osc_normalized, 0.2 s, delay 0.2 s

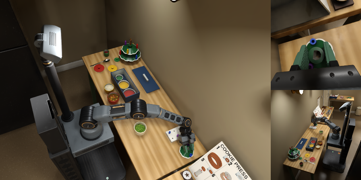R 593 -387 57, -8 -71 -70, -99 11 0, 37. Base. Camera -37 -701 1397, 31 53 -79, 90 -43 6

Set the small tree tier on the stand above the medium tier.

[0.008, 0.041, 0.129, -0.014, 0.005, 0.047, 0.42, 0.000, 0.000, 0.000]
